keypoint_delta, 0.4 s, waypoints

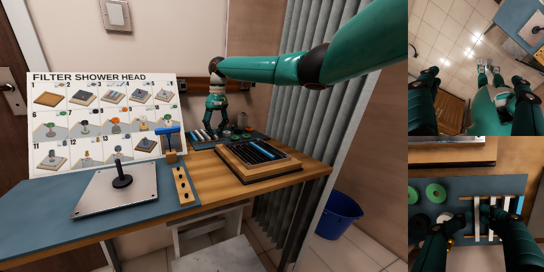R 47 204 569, -2 100 0, -94 -2 -34, 11, tips 0 -15 145, 12 13 146, -12 13 147. L -298 -137 -91, 0 100 0, 62 0 78, 126, tips 0 75 145, 12 -74 147, -12 -74 147. Base. Head -52 22. Camera 252, 0 37 93, 100 0 0

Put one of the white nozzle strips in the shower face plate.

R504516500504500501494499500t500499500i500500500m500500500 L500500500 B500500500
